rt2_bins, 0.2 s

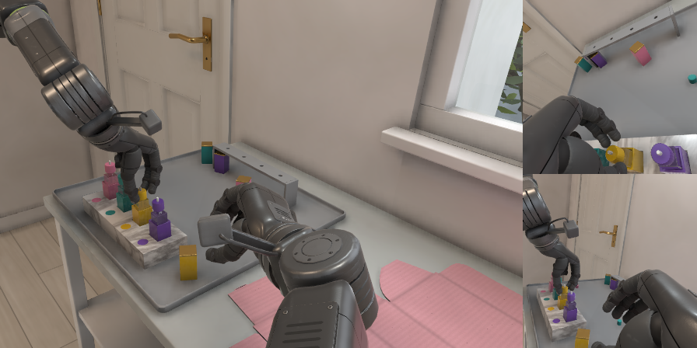R 431 -185 158, -9 71 -70, 66 57 50, 36, tips 15 21 124, 21 72 125, 4 72 125, -12 73 122, -28 75 109. L 460 75 97, 0 0 -100, -88 -48 0, 24, tips 15 -27 125, 24 -66 126, 7 -67 126, -10 -40 66, -21 -39 59. Base. Camera 149 -551 472, 62 65 -44, 74 -68 5

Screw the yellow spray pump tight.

0 128 128 128 128 128 128 158 128 128 128 128 128 128 128 128 128 128 128 128 128 128 128 128 128 128 128 127 195 221 128 124 128 128 131 128 128 132 128 128 128 128 128 128 128 128 128 128
